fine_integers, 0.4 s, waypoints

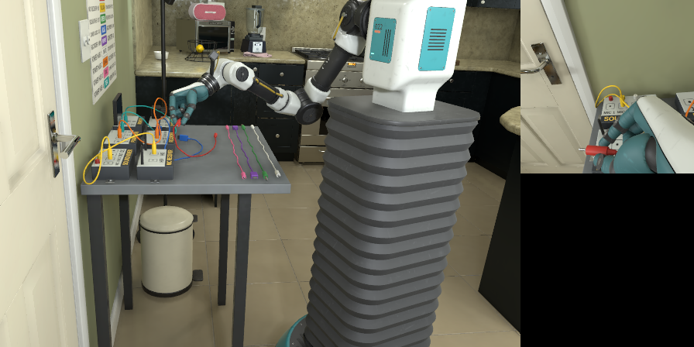R 537 -269 1010, 35 64 -69, 88 -48 0, 1, tips 14 35 125, 16 57 126, 7 45 62, -10 44 56, -22 42 51. Base. Camera 914 994 1338, -43 -84 -34, -90 44 6
53717,-26908,100997,-22027,-13091,-9498,99,1450,3502,12493,1650,5654,12644,650,4550,6222,-1017,4352,5582,-2201,4191,5105,0,0,0

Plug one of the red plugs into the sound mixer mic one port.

57591,-26833,101444,-21571,-18536,-8073,0,1654,5123,11989,1880,4052,12038,647,4545,6285,-1063,4308,5619,-2168,4188,5111,1,0,0
